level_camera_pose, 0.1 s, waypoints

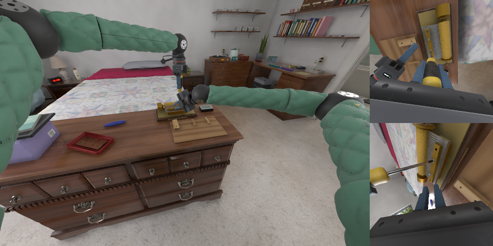R -52 348 658, -61 58 54, 43 82 -38, 14. L -31 248 722, 0 100 0, 18 0 98, 29. Base. Head -6 35. Camera 461, 0 58 81, 100 0 0
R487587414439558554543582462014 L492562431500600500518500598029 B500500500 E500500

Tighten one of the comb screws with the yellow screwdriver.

R487587415439558554543582462014 L492563431500600500517500598000 B500501500 E503499
